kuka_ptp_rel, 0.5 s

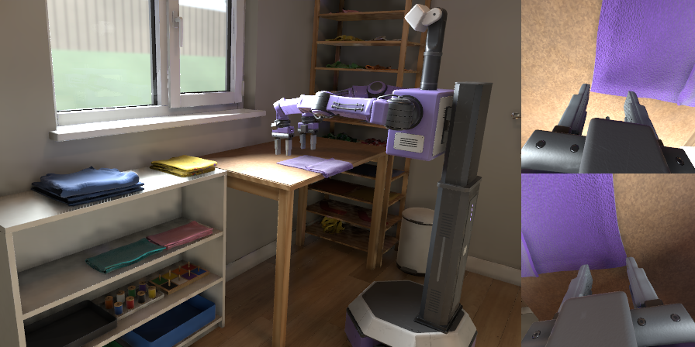R joints 101 5 50 42 -23 -93 -34, 643 -117 835, -8 0 -100, 100 -2 -8, 50. L joints 94 4 68 37 -37 -101 -30, 646 100 836, -7 1 -100, -100 2 7, 50. Torso joints 669. Base. Camera -462 1709 1243, 59 -77 -25, -79 -62 3

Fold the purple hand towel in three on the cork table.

R: PTP_REL {A1 -5.22, A2 -2.40, A3 -0.79, A4 -6.08, A5 -0.86, A6 1.74, A7 -4.05}
L: PTP_REL {A1 -3.49, A2 -1.39, A3 -1.70, A4 -2.97, A5 -1.58, A6 4.01, A7 -2.35}
